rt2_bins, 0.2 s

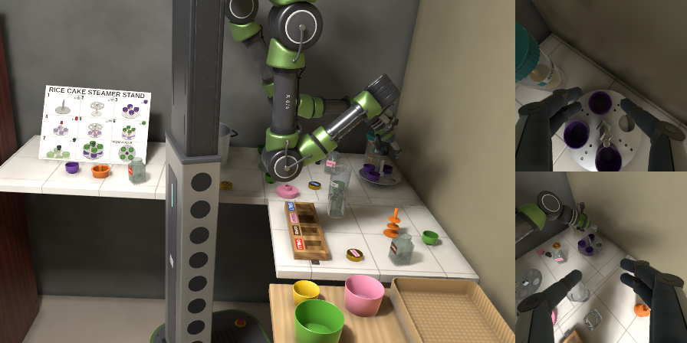R 471 -116 1246, 66 39 -64, 51 -86 0, 54, tips 0 -36 145, 12 35 147, -12 35 147. L 751 130 1012, 52 14 -84, 23 -97 -3, 54, tips 0 36 145, 12 -35 147, -12 -35 146. Base. Camera -469 -1354 1708, 36 84 -41, 93 -36 8

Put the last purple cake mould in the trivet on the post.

0 128 128 128 128 128 128 145 128 128 128 128 128 128 128 128 128 118 139 142 123 125 124 134 128 131 128 128 125 128 128 126 128 128 128 128
